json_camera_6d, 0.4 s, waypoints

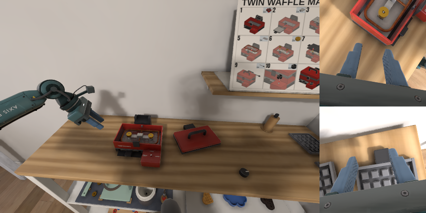R 798 231 456, 55 70 45, -6 57 -82, 52. L -262 73 529, 47 62 64, 32 55 -77, 36. Base. Head 4 36. Camera 523, 0 -81 -58
{"right": {"position": [0.798, 0.231, 0.456], "rotation": [0.830, -0.426, -0.359, -0.058, 0.574, -0.817], "gripper": 0.052}, "left": {"position": [-0.262, 0.073, 0.529], "rotation": [0.824, -0.563, -0.058, 0.322, 0.551, -0.770], "gripper": 0.036}, "base": [0.000, 0.000, 0.000], "head": [0.073, 0.621]}

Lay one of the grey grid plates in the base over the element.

{"right": {"position": [0.804, 0.237, 0.462], "rotation": [0.828, -0.430, -0.360, -0.055, 0.576, -0.815], "gripper": 0.051}, "left": {"position": [-0.263, 0.072, 0.529], "rotation": [0.824, -0.563, -0.058, 0.322, 0.550, -0.770], "gripper": 0.036}, "base": [0.000, 0.001, 0.000], "head": [0.073, 0.624]}
